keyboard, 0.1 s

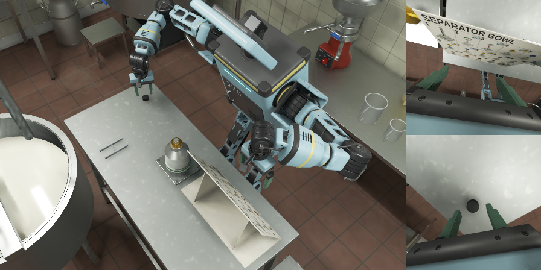R -283 1356 1307, 0 100 -1, -97 0 -23, 57. L 185 1078 663, 0 100 0, -61 0 79, 110. Base. Camera 1411, 1 79 61, 100 -1 0

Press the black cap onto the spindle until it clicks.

R> f1
